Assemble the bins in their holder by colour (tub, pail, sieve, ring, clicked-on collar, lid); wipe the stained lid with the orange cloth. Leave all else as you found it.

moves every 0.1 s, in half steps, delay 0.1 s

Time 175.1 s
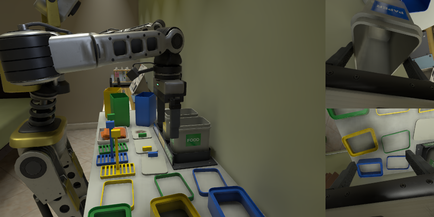C515 R500549390500600500474500597110e442501348 L504527582521594527422500563105e424491587

L514554409500534500500e517520492
L513560413500534500500e519524490
L511564415500534500500e521528488
L511566417500534500500e522526486
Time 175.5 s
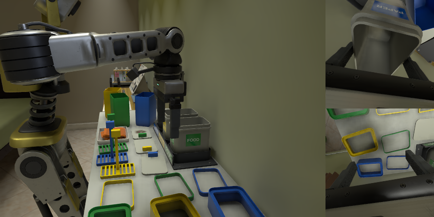C515 R500549391500600500474500597110e442501348 L507542559528594520444500583105e429497584

L511566417500534500500e524524482
Re500498500 L511564417500534500500
L508560420500534502500
L507556430500530500500
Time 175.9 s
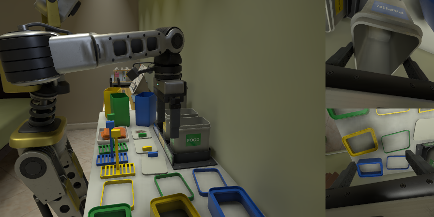C515 R500548390500600500474500597110e442500348 L509556541532594511468500595105e435502579

L505544448500522500500
L505524468500514500500
L501508486
hold
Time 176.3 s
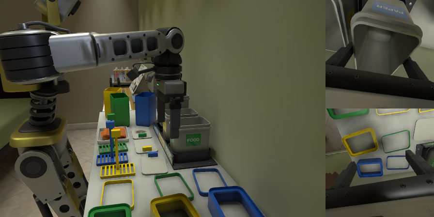C515 R500549390500600500474500597110e442500348 L510564533533594508479499598105e438506576

hold
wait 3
L500494500
hold
hold
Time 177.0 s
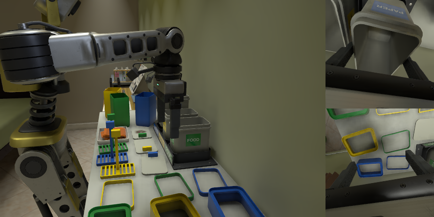C515 R500549390500600500474500597110e442500348 L510564533533594508479499598105e438506576

hold
L498504500
L498510500
L498518500
L500520500
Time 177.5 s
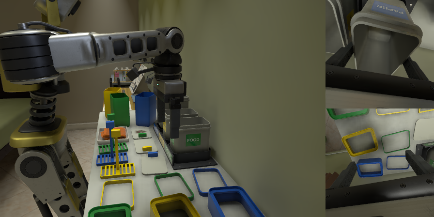C515 R500549390500600500474500597110e442500348 L510566533533594508479500598105e438507576

L498522500
L498522500
L500522500
L500522498
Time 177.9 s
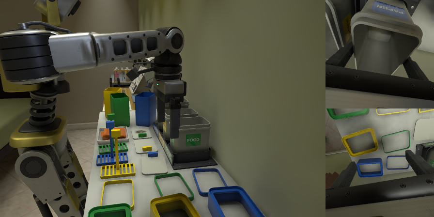C515 R500549390500600500474500597110e442500348 L510571533533594508479499598105e438509576

L498520498
L498516500
L500508502
hold
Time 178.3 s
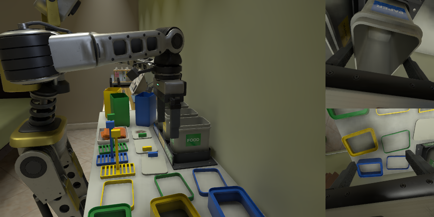C515 R500549390500600500474500597110e442500348 L510576533533594508479500598105e438512575

hold
L500502500500500500510
hold
hold
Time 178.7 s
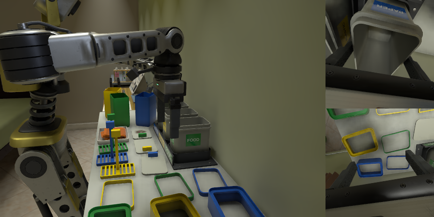C515 R500549390500600500474500597110e442500348 L510576533533594508479500598110e438512575

L498500500
hold
hold
hold
L500486500
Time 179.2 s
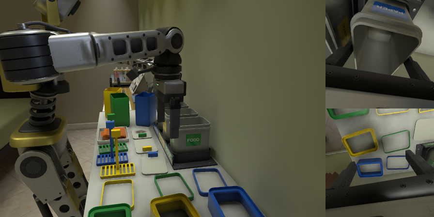C515 R500549390500600500474500597110e442500348 L510576533533594508479500598110e438512575

L500468502
L495454512498492504500
L487448525497480506500
L480454538497472508500
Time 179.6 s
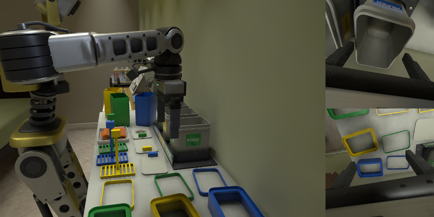C515 R500549390500600500474500597110e442500348 L509567536531595509472500596110e437508577

L473464547497468510500
L467472551495464512500e480480520
L465476551495464512494e473482523
L459482550495464510500e467488527
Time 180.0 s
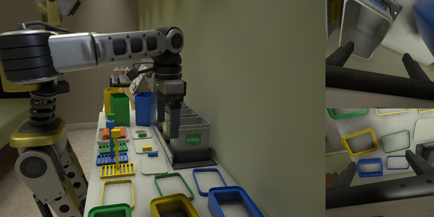C515 R500549390500600500474500597110e442500348 L502560547520597512448500585104e432504582

L455488550493464509500
L453492547493466509500
L453494547493466509500
L451496545491464509500
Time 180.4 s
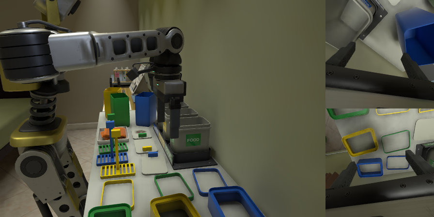C515 R500549390500600500474500597110e442500348 L493558556512599511429500571104e426503586

L451500543491464507500
L449500543491464507500
L451500543489466507500
L453500541489466505500
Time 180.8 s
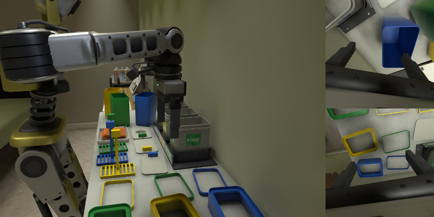C515 R500549390500600500474500597110e442500348 L481558567503600505411500546104e413504593

L456500538491468505500
L469502527494478503500
L482504516496486502500
L491502507
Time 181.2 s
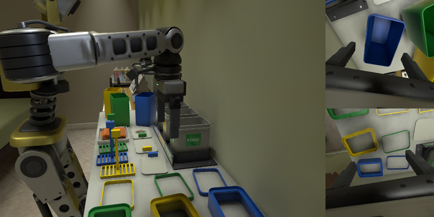C515 R500549390500600500474500597110e442500348 L474558573500600500404500529104e405504596

hold
hold
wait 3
L502502500
hold
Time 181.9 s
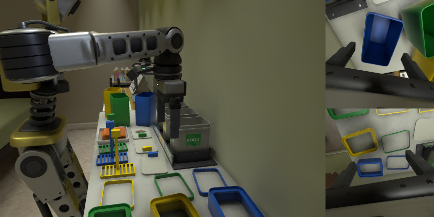C515 R500549390500600500474500597110e442500348 L473558574500600500404500528104e405504596

hold
hold
L500512500
L500528500
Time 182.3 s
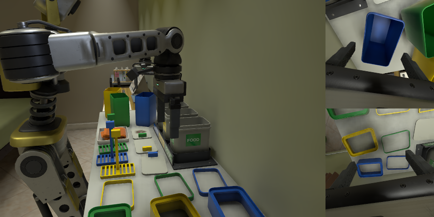C515 R500549390500600500474500597110e442500348 L473559574500600500404500528104e405504596

L500542500
L500548498e504510498
L500542500e504508498
L500528500e504508498
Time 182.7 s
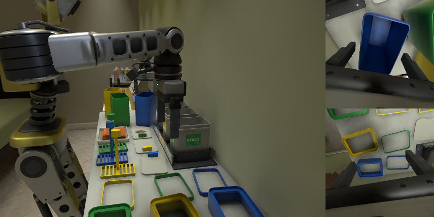C515 R500549390500600500474500597110e442500348 L473569574500600500404500528104e405507596

L500514500e500502500
L500504500
hold
hold
L500500500500500500475
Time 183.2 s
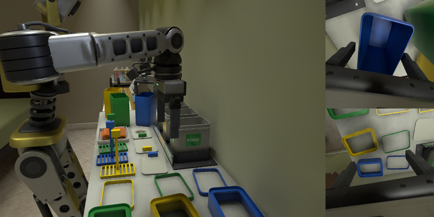C515 R500549390500600500474500597110e442500348 L473571574500600500404500528104e405507596

hold
hold
hold
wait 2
L502486500500504500490
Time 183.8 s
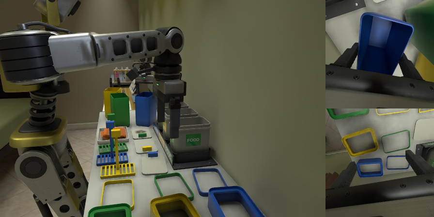C515 R500549390500600500474500597110e442500348 L473571574500600500404500528087e405507596

L504468498500508500500
L513442491500518500500
L522422484500528500500
L528410481500534500500
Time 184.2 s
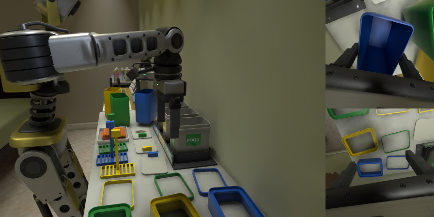C515 R500549390500600500474500597110e442500348 L475561572500600500408500538087e408504595

L530408481500538500500
L533410477500538500500
L535414472500538500500e544460479
L542422460500538500500
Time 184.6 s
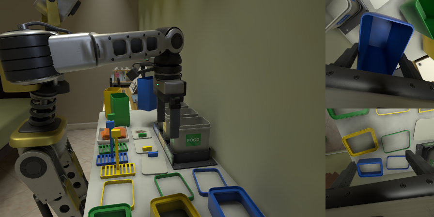C515 R500549390500600500474500597110e442501348 L482542568500600500422500563087e417497591

L549432451500538500500
L555448439500538498500
L557464432500538498500
L560480426500538500500
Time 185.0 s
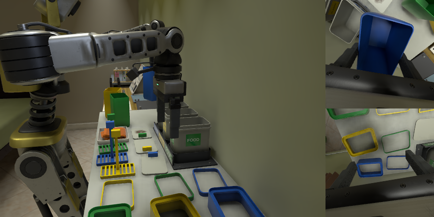C515 R500549390500600500474500597110e442501348 L492529558500600500441500581087e427492585

L560494424500536500500
L556502425500536498500
L551506431500532498500
L537510450500524500500
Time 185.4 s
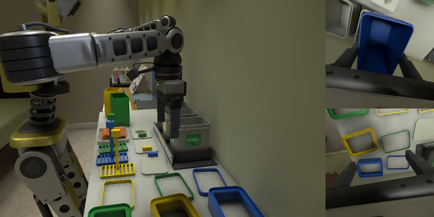C515 R500549390500600500474500597110e442501348 L505527541500600500466500594087e442490571

L523512470500516500500e519498472
L509506489e505496490
hold
L500500500
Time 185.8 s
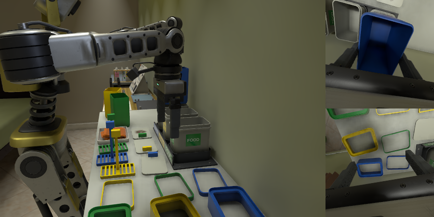C515 R500549390500600500474500597110e442501348 L510529533500600500479500598087e447490564

hold
hold
L498506500
L498514500
L498522502
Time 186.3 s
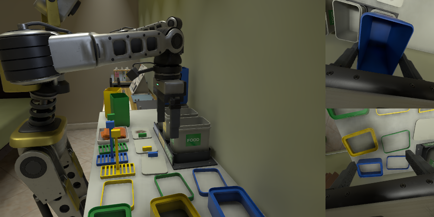C515 R500549390500600500474500597110e442500348 L510529533500600500478500598087e447490564

L500526502
L500538500
L500552498
L500570500
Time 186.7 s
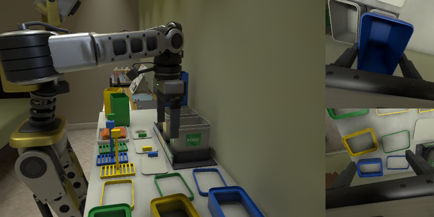C515 R500549390500600500474500597110e442500348 L510536534500600500478500598087e447494565

L500582500
L498588500e499534506
L498584502
L500572500
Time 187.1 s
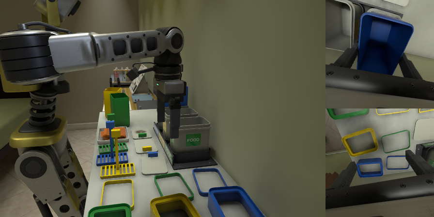C515 R500549390500600500474500597110e442500348 L510556533500600500478500598087e446504567

L500558500
L500540500
L500524500
L500510500
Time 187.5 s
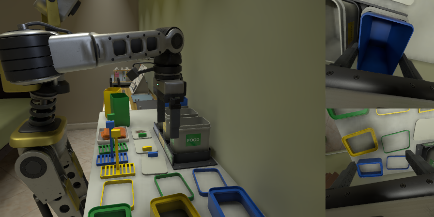C515 R500549390500600500474500597110e442500348 L510567534500600500478500598087e446509566

L500502500
hold
hold
L500502500500500500518
hold
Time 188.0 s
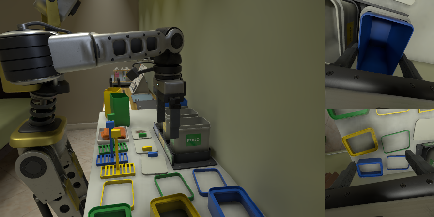C515 R500549390500600500474500597110e442500348 L510568534500600500478500598089e446509566

L500500500
hold
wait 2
L500486500
L498468502
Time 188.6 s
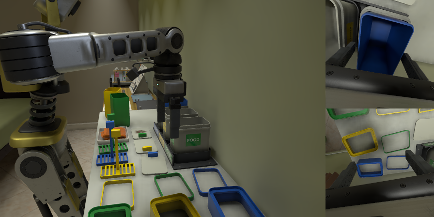C515 R500549390500600500474500597110e442500348 L510568534500600500478500598105e446509566

L494440503
L485422510
L463424526500494500500
Re498500500 L439442544500486498500e450470559
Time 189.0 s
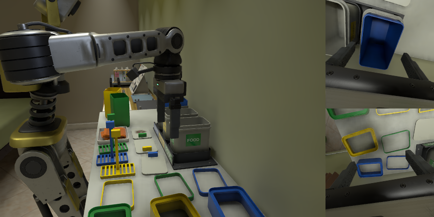C515 R500549390500600500474500597110e442500348 L508554535500600500478500598105e443502571

L424468554500476498500e434480570
L415490559500468498500
L415506559500464498500
L415514561502464498500
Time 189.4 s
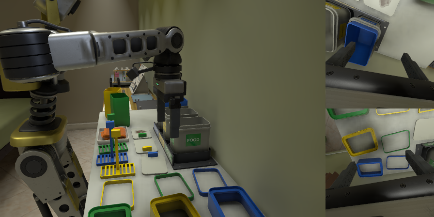C515 R500549390500600500474500597110e442500348 L491548547503600501459500591105e426500586

L415516563502464498500
L415514565502464498500
L417514566502464498500
L419512566502464498500
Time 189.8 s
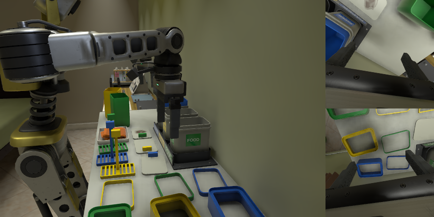C515 R500549390500600500474500597110e442500348 L472551562504600503436500577105e404502596

L420510568502464498500
L420510568502464498500
L420510568504464500500
L420510570504464500500
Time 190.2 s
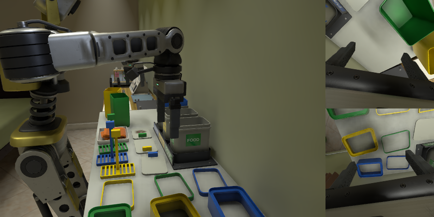C515 R500549390500600500474500597110e442500348 L456553575505600506419501559105e387502599

L422510572504466498500
L422508572504466498500e409498482
L422508572504464500500e416502479
L422508572504464500500e422500476
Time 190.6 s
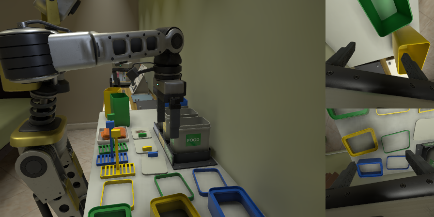C515 R500549390500600500474500597110e442501348 L437556593504599511405500531105e361501595

L426508569504466500500e432498475
L431508561502470500500e444498474
L451508545502478500500
L469508527502486500500
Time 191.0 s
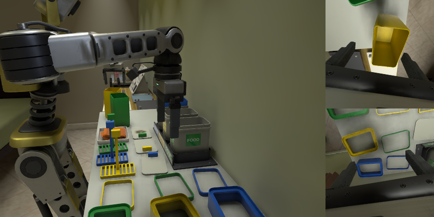C515 R500549390500600500474500597110e442500348 L421557607501599513400500507105e348501590

L487504513502492500500
hold
hold
L500500500
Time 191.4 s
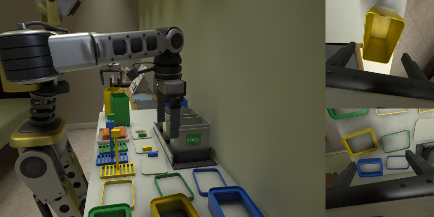C515 R500549390500600500474500597110e442500348 L418558609500599514400500502105e347501589

L500502500
L500512502
L502526502500498500500
L502542502
L502550500
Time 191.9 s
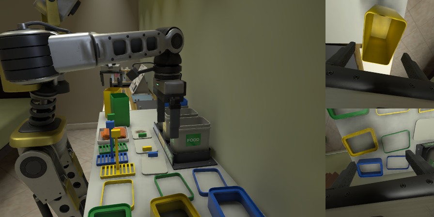C515 R500549390500600500474500597110e442500348 L419562610500599514400500502105e348500589

L500542500
L500528500
L498514500
hold
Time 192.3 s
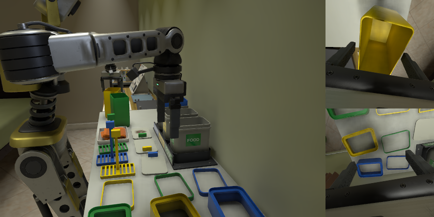C515 R500549390500600500474500597110e442500348 L419570610500599514400500502105e349500590

L500500500
hold
L500500500500500500475
hold
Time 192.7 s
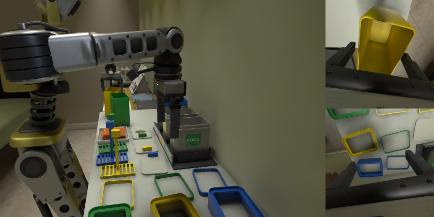C515 R500549390500600500474500597110e442500348 L419570610500599514400500502104e349500590

hold
hold
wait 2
L504488500500500500490
L512472499
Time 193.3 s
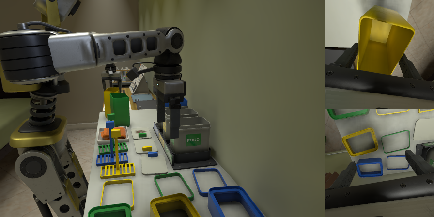C515 R500549390500600500474500597110e442500348 L419570610500599514400500501087e349500590

L536456500500504500500
L561444498500508500500
L577438496500514500500
L581436496500520500500
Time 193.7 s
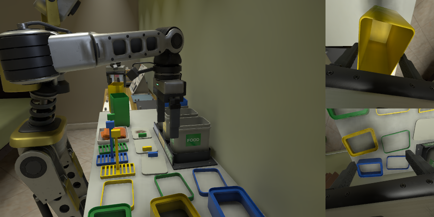C515 R500549390500600500474500597110e442500348 L431558609501599514400500508087e358501594

L583436495500524500500
L586438489500524498500
L585442479502524498500
L580446464502524500500
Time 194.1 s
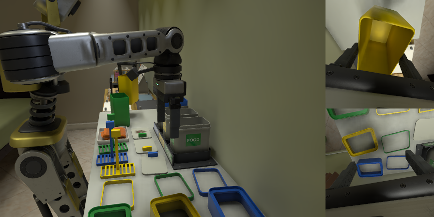C515 R500549390500600500474500597110e442500348 L449545607503599513403500526087e376501598

L577450452500524500500
L575454441500524498500e575484498
L567460433500524498500e575480494
L564464426500524500500e575482490
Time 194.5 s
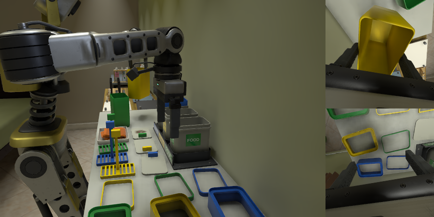C515 R500549390500600500474500597110e442500348 L465534594506599513410500543087e393498598

L562466422500524500500e574482486
L559468418500524500500
L555472415500524500500
L553474413498524498500
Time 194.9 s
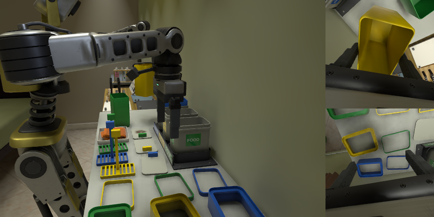C515 R500549390500600500474500597110e442501348 L477528578507599512418499557087e406495596

L551474413498524498500
L550476411500524500500e570476461
L548478408500524500500e561460458
L546480408500524500500e559464454
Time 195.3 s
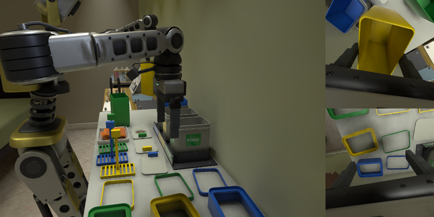C515 R500549390500600500474500597110e442500348 L488523559509599510430500572087e421492588

L546480408500522500500e562478448
L546484408500522498500e562484442
L546486406500524498500e559484438
L546488406500524500500e555486433
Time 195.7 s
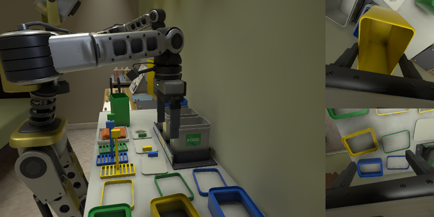C515 R500549390500600500474500597110e442501348 L500519535512599508446500584087e438485573

L546492406500524500500e554490427
L548496407500524500500e548494423
L546504406498524498500e544498422
L546514410498524498500e538502422
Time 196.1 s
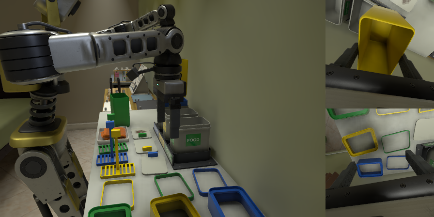C515 R500549390500600500474500597110e442500348 L509518517512599506460499592087e447483560

L538532422500522500500e531514431
L531546435500520500500e524520444
L520544462500516498500
L507532487500510498500
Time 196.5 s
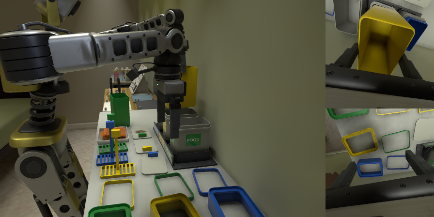C515 R500549390500600500474500597110e442501348 L517527500513599504477500597087e455487544

L500516498
hold
hold
hold
L500506502
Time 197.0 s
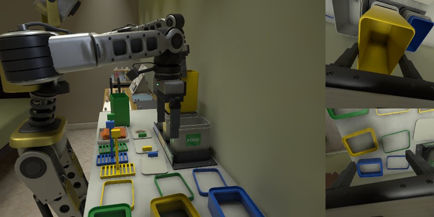C515 R500549390500600500474500597110e442501348 L517529500514599503479500598087e455488544

L500514502
L498522500
L498526500
L500538500
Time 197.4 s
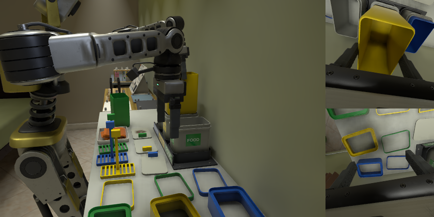C515 R500549390500600500474500597110e442501348 L517533500514599503478500598087e455490545

L500552500
L500570500
L500582500
L500586500500500502500e500538504
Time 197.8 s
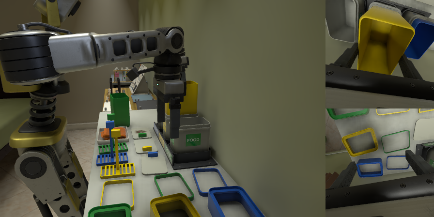C515 R500549390500600500474500597110e442501348 L517546500514599503478500598087e456498547

L498584500
L498572500
L498558500
L500540500
